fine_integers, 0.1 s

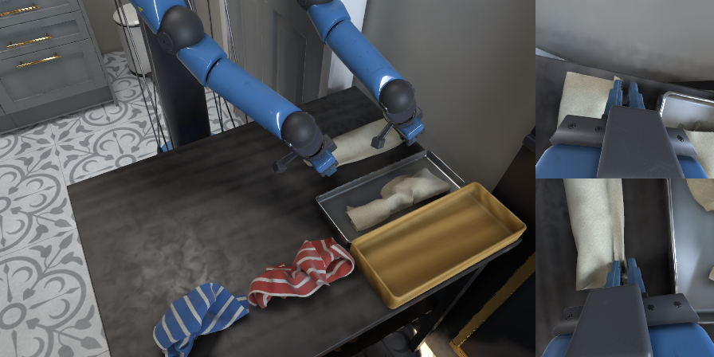R 563 97 21, -5 50 -86, 99 -6 -9, 14. L 602 342 22, -4 51 -86, 99 -7 -9, 14. Base. Camera 1058 -418 790, -54 36 -76, 56 83 -1
56307,9655,2106,-19825,-18137,-4408,1366,60199,34231,2236,-19838,-18007,-4529,1379,0,0,0

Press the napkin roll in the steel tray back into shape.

57090,9592,2166,-19948,-18197,-4590,1365,60982,34076,2216,-19936,-18028,-4724,1379,0,18,1
